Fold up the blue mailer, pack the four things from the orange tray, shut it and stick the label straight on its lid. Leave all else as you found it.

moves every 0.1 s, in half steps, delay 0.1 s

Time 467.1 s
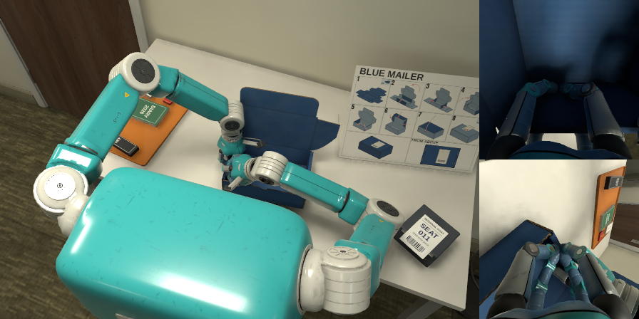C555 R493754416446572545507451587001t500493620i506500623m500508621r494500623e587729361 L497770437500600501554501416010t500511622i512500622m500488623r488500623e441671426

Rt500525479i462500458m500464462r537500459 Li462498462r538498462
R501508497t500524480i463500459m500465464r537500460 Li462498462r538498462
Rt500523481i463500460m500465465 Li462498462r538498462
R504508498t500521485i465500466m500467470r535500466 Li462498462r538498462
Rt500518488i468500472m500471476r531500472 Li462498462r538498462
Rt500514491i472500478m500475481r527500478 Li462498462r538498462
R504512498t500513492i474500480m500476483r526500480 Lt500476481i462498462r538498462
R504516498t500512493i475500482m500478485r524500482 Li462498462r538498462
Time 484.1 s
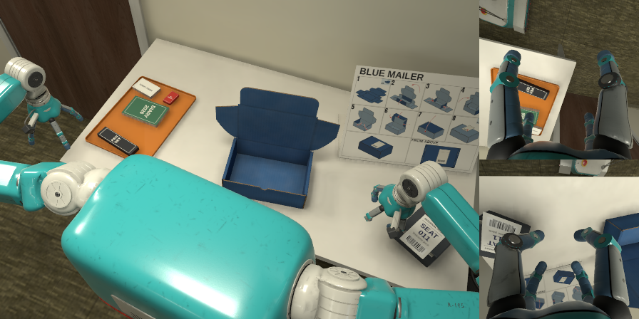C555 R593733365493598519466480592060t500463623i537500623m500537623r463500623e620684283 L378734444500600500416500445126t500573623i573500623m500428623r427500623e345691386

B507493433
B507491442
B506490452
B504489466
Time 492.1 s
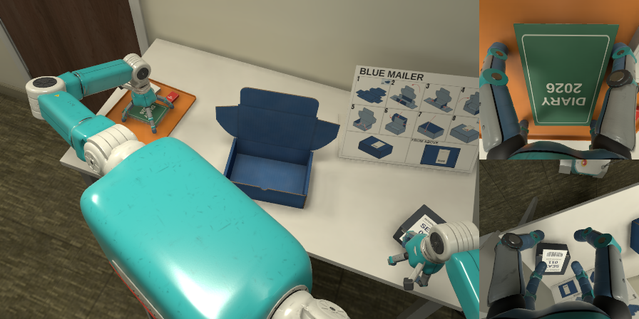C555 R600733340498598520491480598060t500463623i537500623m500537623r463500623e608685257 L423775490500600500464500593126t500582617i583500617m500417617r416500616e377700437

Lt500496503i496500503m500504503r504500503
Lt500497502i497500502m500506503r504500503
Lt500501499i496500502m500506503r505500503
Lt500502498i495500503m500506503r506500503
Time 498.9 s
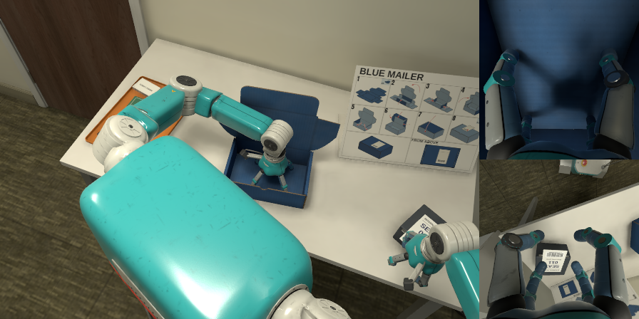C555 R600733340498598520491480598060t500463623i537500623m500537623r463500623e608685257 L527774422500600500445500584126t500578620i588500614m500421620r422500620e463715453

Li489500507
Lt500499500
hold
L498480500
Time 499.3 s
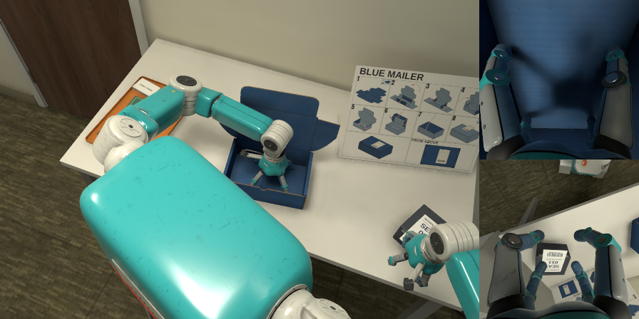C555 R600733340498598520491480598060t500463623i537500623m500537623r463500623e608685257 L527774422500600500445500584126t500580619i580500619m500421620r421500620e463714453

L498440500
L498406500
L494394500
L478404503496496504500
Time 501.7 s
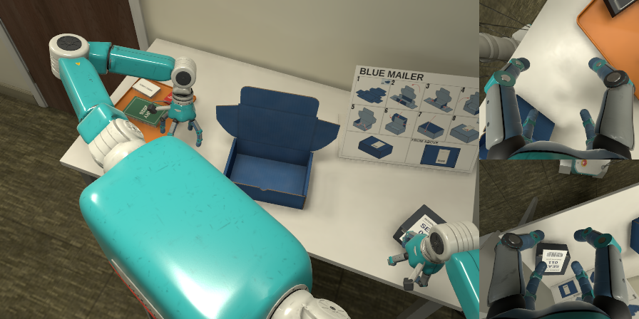C555 R600733340498598520491480598060t500463623i537500623m500537623r463500623e608685257 L452751450493596474406502535104t500560624i558500624m500442624r443500624e390674449

L443508588512478496500t500500499i502500499m500498499r498500499
L450506592512478498500
L454506594512478500500t500502499
L456506594510476500500
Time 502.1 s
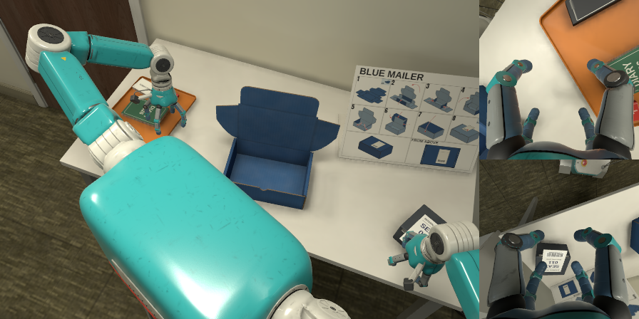C555 R600733340498598520491480598060t500463623i537500623m500537623r463500623e608685257 L442752468498598481402502521104t500559623i558500623m500442623r442500623e387668445

L458506594510476500500m500499500
L458506594512478500500r499500500
L456504594512478502500
L456504594512478502500
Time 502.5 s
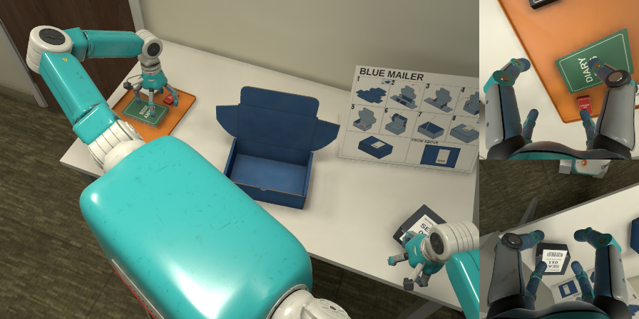C555 R600733340498598520491480598060t500463623i537500623m500537624r463500623e608684257 L431754491500599489400500502107t500560623i559500623m500440623r440500623e388672447

L458506594512478502500e517532519
L458506594512478500500
L458504596512478500500
L458504590510478502500
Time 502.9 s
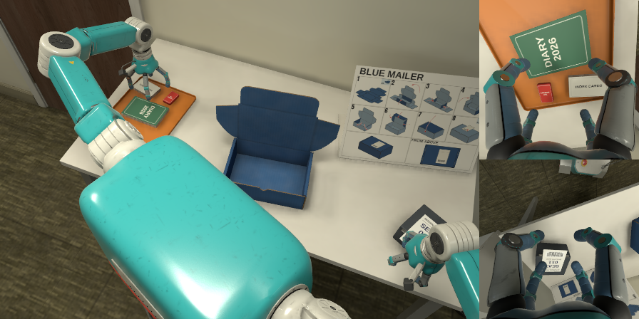C555 R600733340498598520491480598060t500463623i537500623m500537623r463500623e607684256 L422756512500600497401500485107t500560623i560500623m500440623r440500623e392680451

L476502557506486500500
L491498518504496500500
L498496500
hold
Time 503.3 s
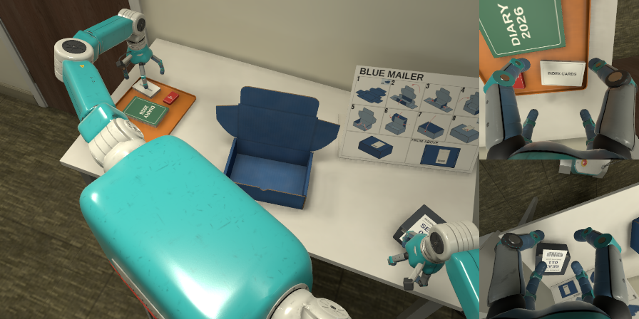C555 R600733340498598520491480598060t500463623i537500623m500537623r463500623e608684257 L418756519500600500402500479107t500560623i560500623m500440623r440500623e395684453

L500502500
L498526500500502500500
L496552500500506500500
L496560500
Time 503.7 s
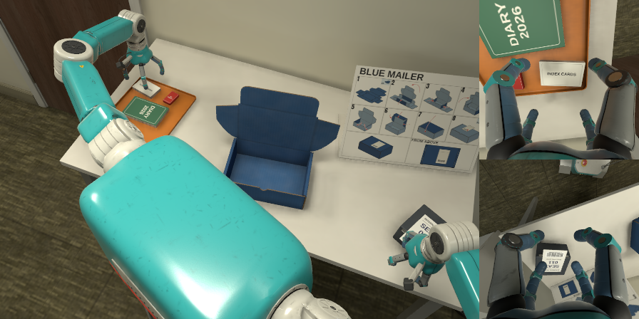C555 R600733340498598520491480598060t500463623i537500623m500537623r463500623e608684257 L418760519500600500402500480107t500560623i560500623m500440623r440500623e396688454

L498552500
L500536494
L500522490
L499510486
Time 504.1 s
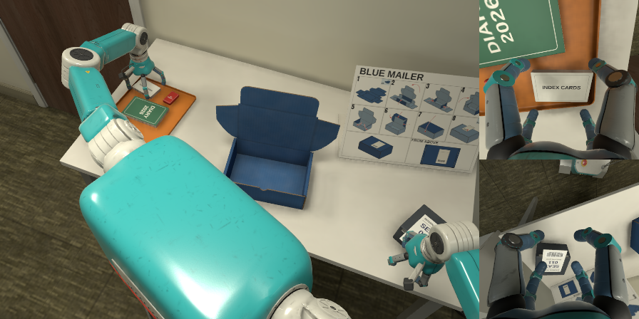C555 R600733340498598520491480598060t500463623i537500623m500537623r463500623e608684257 L418770519500600500402500482107t500560623i560500623m500440623r440500623e397692454

L497508482
L497510482
L497514482i504500501
L499520484i505500501
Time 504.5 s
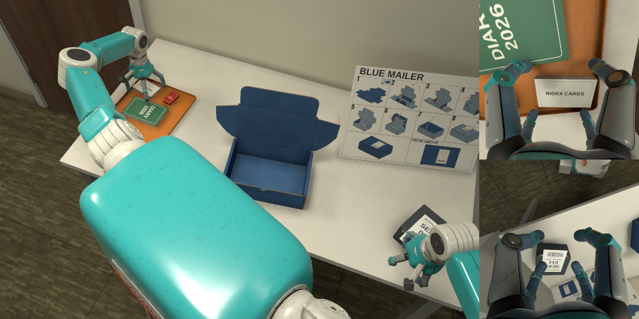C555 R600733339498598520491480598060t500463623i537500623m500537623r463500623e608684257 L418771516501600499402500482107t500560623i555500623m500440623r440500623e395691453

L498526488i508500501
L498528492502502502500
Li510500500
Li511500500
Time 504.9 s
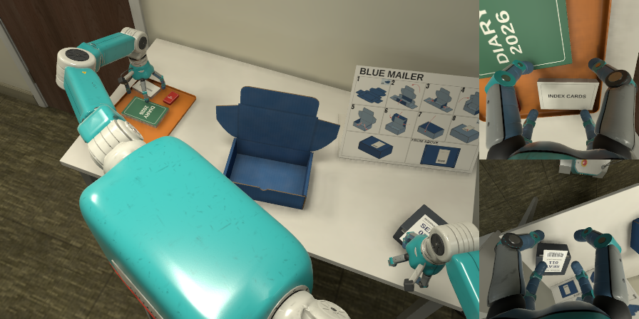C555 R600733339498598520491480597060t500463623i537500623m500537623r463500623e608684257 L418771515501600498402500482107t500560623i556500623m500440623r439500623e395691453

Li511500500r501500501
Li511500501
Lt500495500i497500502m500505500r506500501
L498522494t500494500i494500501r501500500
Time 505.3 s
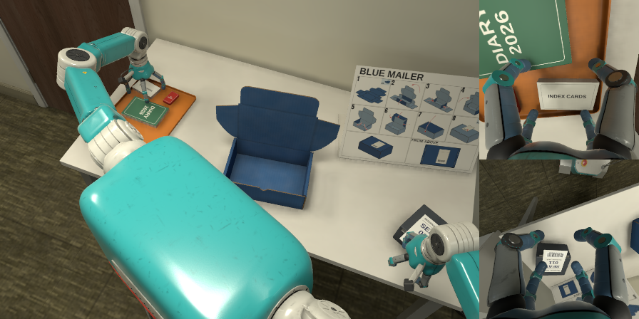C555 R600733339498598520491480598060t500463623i537500623m500537623r463500623e608684257 L418771515501600498402500482105t500559623i563500622m500441623r440500623e395692453

Li493500501m500505500
L498518498i492500501m500505500
Li491500502m500506500
Li490500502r499500500
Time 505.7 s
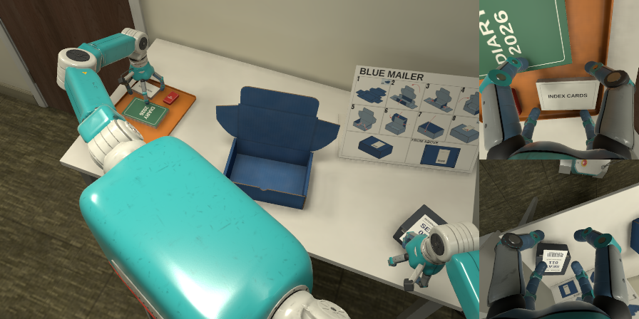C555 R600733339498598520491480598060t500463623i537500623m500537623r463500623e608684257 L418771514501600497402500482093t500554623i561500621m500448623r440500623e395692453

Lt500499500m500506500
L496516500t500498500i490500502m500505500
Li490500502m500505500
Lt500498500i489500502m500505500
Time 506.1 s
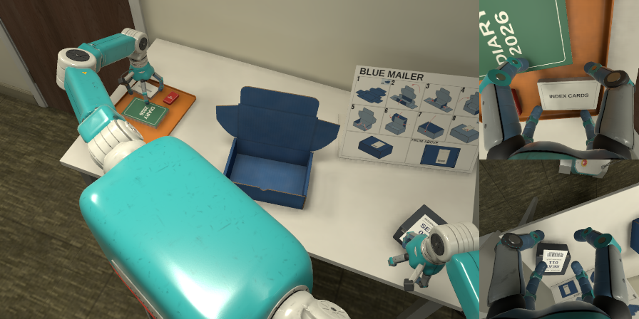C555 R600733339498598520491480597060t500463623i537500623m500537623r463500623e608684257 L418771514501600497402500482087t500553623i561500621m500453623r440500623e395692453

Lt500498500m500505500
Lm500505500
Lt500503500i494500502m500505500
Lm500505500
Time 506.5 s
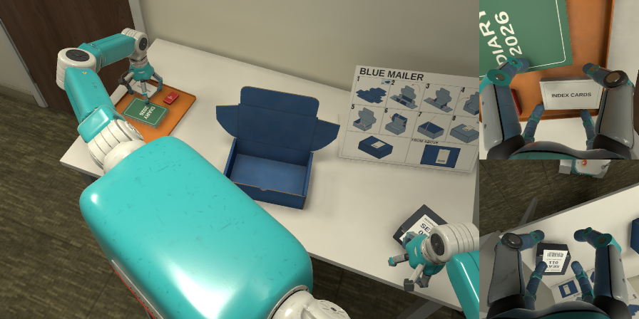C555 R600733339498598520491480597060t500463623i537500623m500537623r463500623e608684257 L418771514501600497402500482081t500552623i561500621m500458623r440500623e395691453

Lm500505500
Lt500498501i490500503m500503500r505500501
Lt500493500i483500503m500509499r511500501
hold
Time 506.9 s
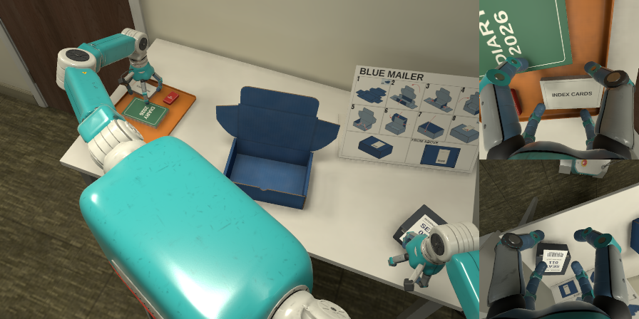C555 R600733339498598520491480598060t500463623i537500623m500537623r463500623e608684257 L418771514501600498402500482079t500552623i561500621m500460623r443500624e395691453

Lt500494500i483500503m500509499r508500501
Lt500496500i482500502m500507499r505500500
Lt500497500i482500502m500506499r504500500
L496512502t500497500i481500502m500506499r504500500
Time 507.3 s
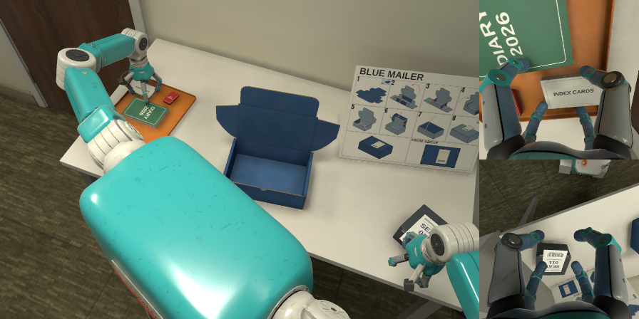C555 R600733339498598520491480597060t500463623i537500623m500537623r463500623e608684257 L418771514501600497402500482067t500546623i559500621m500466622r451500624e395691453

L496502502t500495500i479500502m500508499r506500500
L496488504i479500501m500508499r506500499
L496478504t500494500i480500501m500508499r507500499
L496470502t500495499i488500499m500508498r507500499
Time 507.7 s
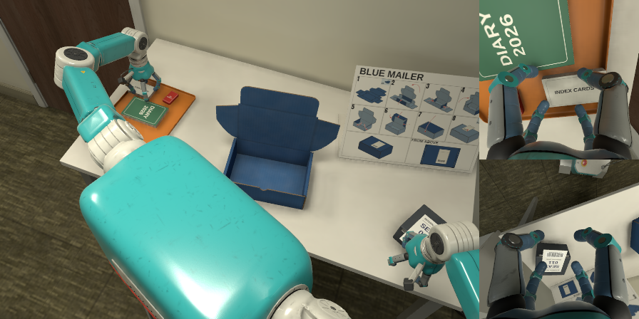C555 R600733340498598520491480598060t500463623i537500623m500537623r463500623e608684257 L418769515500600499402500482056t500541623i541500622m500472622r456500623e394689452

L498466498t500490498i487500498m500512497r511500498
L500468500t500499500i500500501m500497502r501500500
L500482500t500496501i497500502m500500503r505500501
Lt500497501i498500502m500499503r504500501
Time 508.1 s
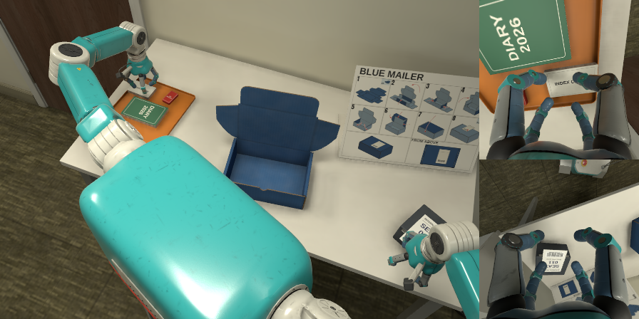C555 R600733340498598520491480598060t500463623i537500623m500537623r463500623e608684257 L418764515500600500402500482047t500536623i535500623m500476622r462500623e392686452

Lm500503501r505500500
Lt500495500i494500500m500505500r506500500
Lt500495500i494500500m500506500r505500500
Lt500495500i494500500m500505500r505500500
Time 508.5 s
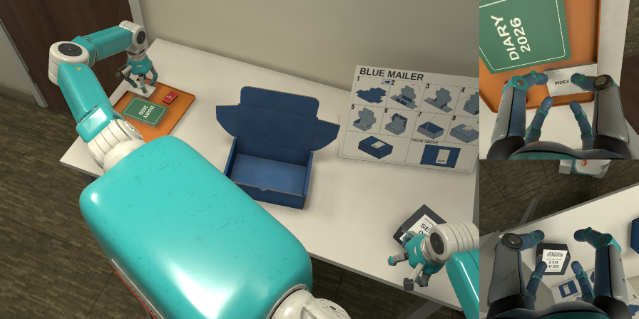C555 R600733340498598520491480598060t500463623i537500623m500537623r463500623e608684257 L418764515500600500402500482037t500530623i529500624m500480623r468500623e392686451

Lt500495500i494500500m500506500r505500500
L500484508t500507500i508500500m500483500r495500500
L501458526t500517500i518500500m500474500r485500500
L501448532t500525500i526500500m500466500r477500500
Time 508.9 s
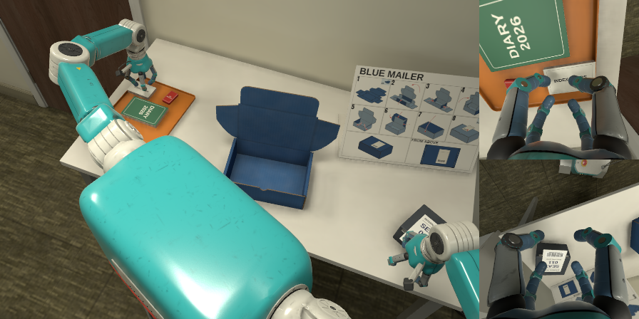C555 R600733340498598520491480598060t500463623i537500623m500537623r463500623e608684257 L418758518500600500402500482057t500537623i535500624m500467624r464500624e394685452

L499468518t500526500i528500499m500468499r473500500
hold
Lm500488499
hold
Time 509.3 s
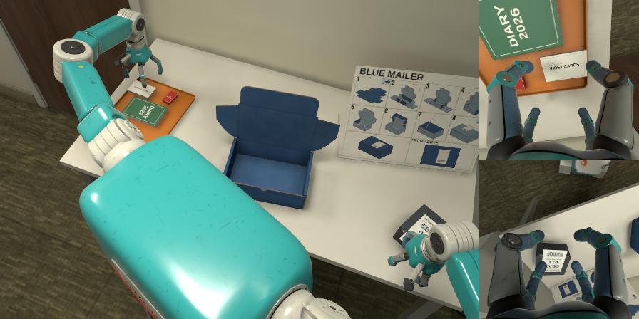C555 R600733340498598520491480598060t500463623i537500623m500537623r463500623e608684257 L418756519500600500402500482103t500558623i558500623m500442623r442500624e395685453

hold
hold
L494504494500492500500
L488508490500482500500
L486508487500480500500e490490496
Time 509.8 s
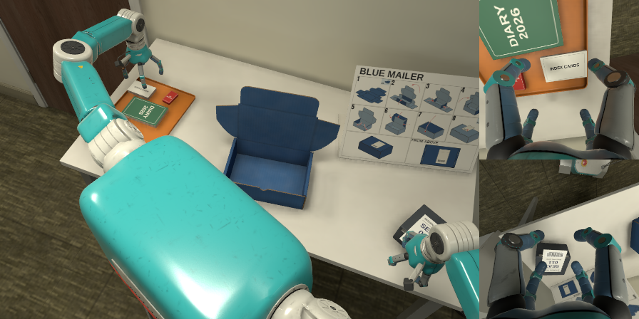C555 R600733340498598520491480598060t500463623i537500623m500537623r463500623e608684257 L417757519500600500402500478105t500559623i559500623m500441623r440500624e394685453

L486508489500480500500e492488496
L492504494
L496500496500496500500
L498498498
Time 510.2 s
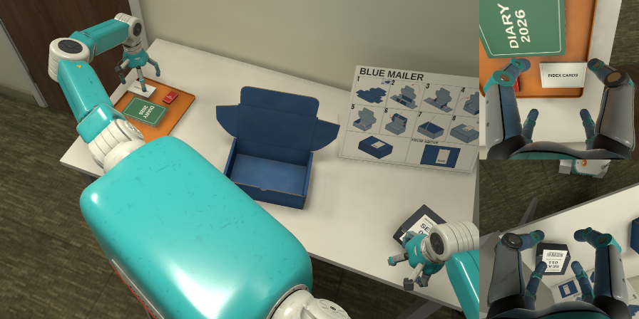C555 R600733340498598520491480598060t500463623i537500623m500537623r463500623e608685257 L415759517500600500405500468105t500559623i559500623m500441623r440500624e393683452

hold
L500502500
L498528500
L496554500
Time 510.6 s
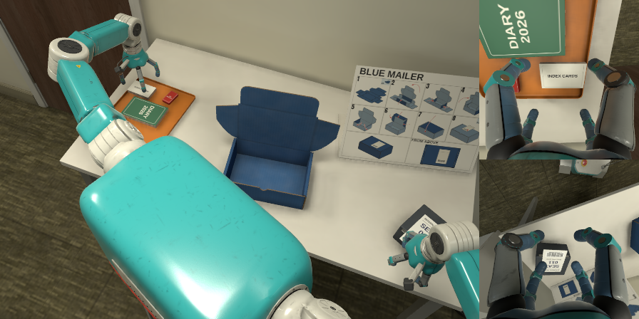C555 R600733340498598520491480598060t500463623i537500623m500537623r463500623e608684257 L415760517500600500405500467105t500559623i559500623m500441623r440500624e393685452

L498558498
L502546496
L506526494
L510514494
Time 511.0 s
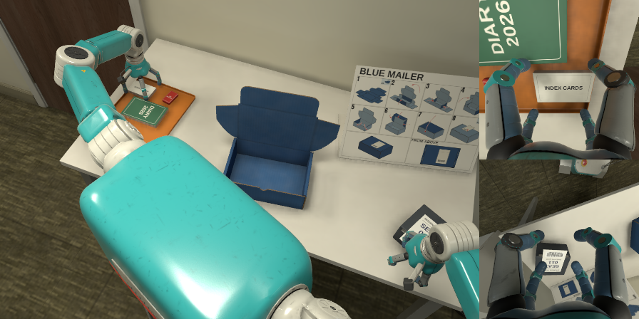C555 R600733340498598520491480598060t500463623i537500623m500537623r463500623e608684257 L415770517500600500405500467105t500559623i560500623m500441623r440500624e395690453

L512520494i501500501
L510526494
L508528496
Li502500502
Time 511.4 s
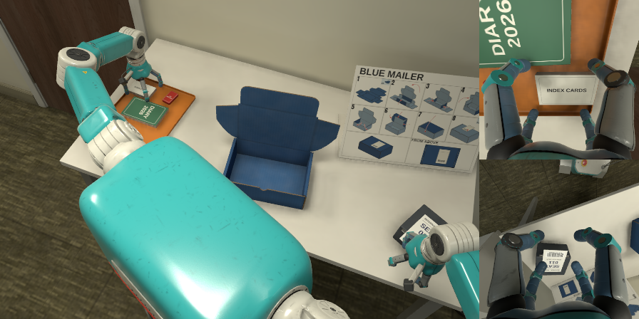C555 R600733339498598520491480597060t500463623i537500623m500537623r463500623e608684257 L416771516500600498405500468105t500559623i558500622m500441623r440500624e396692453

hold
Li503500503
L506524496t500496500i493500502m500503500r503500500
L506522496t500495500m500504500r504500500
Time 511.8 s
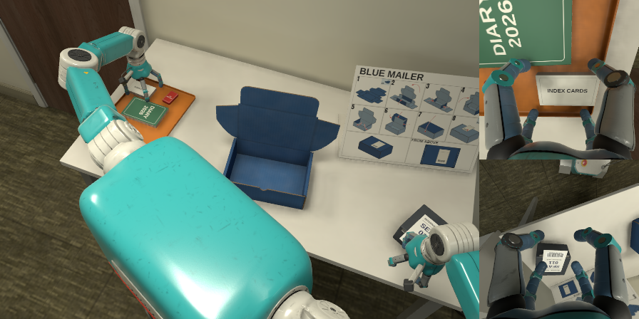C555 R600733339498598520491480597060t500463623i537500623m500537623r463500623e608685257 L416771516501600497405500468105t500559623i558500623m500441623r441500624e396692453

Li494500501m500504500
L504520500t500497500i493500501m500504500r504500500
Li492500502m500504500r504500500
Lm500505500r504500500
Lt500498500i491500502m500505500r504500500
Lt500497500m500505500r504500500
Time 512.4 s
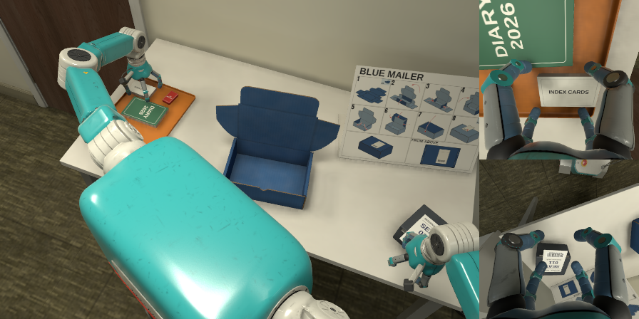C555 R600733339498598520491480597060t500463623i537500623m500537623r463500623e608685257 L416771516501600497405500468090t500553623i556500621m500449623r448500623e396692453

Lm500505500r504500500
Lt500497500i491500502m500505500r504500500
Li495500502m500505500r504500500
Lt500497500m500505500r504500500
Lm500500499r504500500
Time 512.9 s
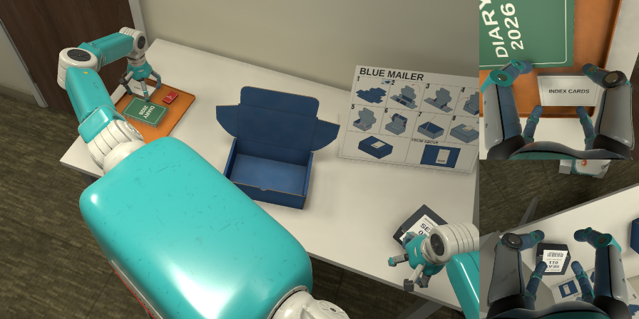C555 R600733339498598520491480597060t500463623i537500623m500537623r463500623e608685257 L416771516501600497405500468082t500549623i556500621m500454623r452500623e396692453

L504510502t500503500m500499500r505500500
L504498502r505500500
L502486502t500503500i495500502r505500500
L500474500i497500502r505500500
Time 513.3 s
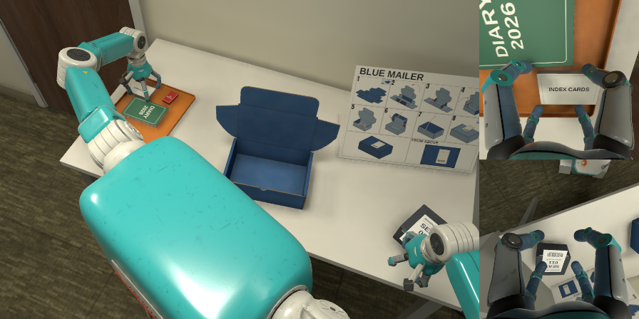C555 R600733340498598520491480598060t500463623i537500623m500537624r463500623e608685257 L417770516500600498405500468085t500552623i553500622m500453623r457500623e395690453

L498464500i499500501r505500500
L500464500r505500500
L500474500r505500500
Lr506500500
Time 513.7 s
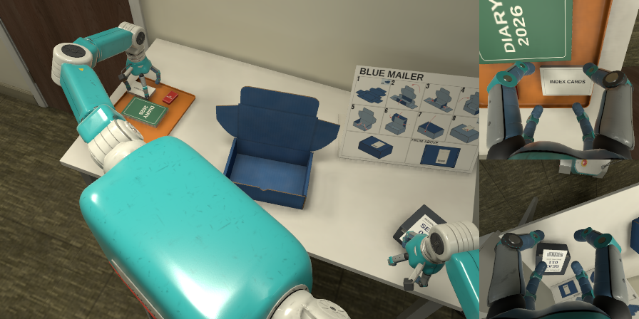C555 R600733340498598520491480598060t500463623i537500623m500537623r463500623e608684257 L417764516500600500405500468086t500552623i552500623m500453623r463500624e393686452

Lr506500500
Lr506500500
Lr506500500
Lr506500500
